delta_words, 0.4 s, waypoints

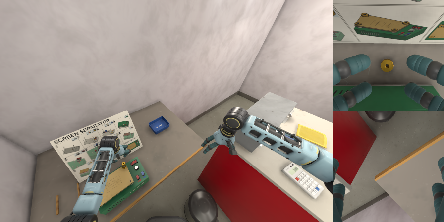R 257 522 282, 0 100 0, -100 0 0, 112, tips 19 -66 131, 19 66 131, -19 66 131, -19 -66 131. L -300 705 323, -10 98 14, 81 0 58, 35, tips 19 25 110, 19 -26 110, -19 -27 111, -19 26 111. Base. Head 0 43. Camera 776, 0 68 73, 100 0 0

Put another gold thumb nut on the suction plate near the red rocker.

R right 0 tipaway 0t500500500i500500500m500500500r500500500 L left 1 down 22 near 1 tipaway 0 close 3t500499499i500500500m500502498r500498498 B500500500
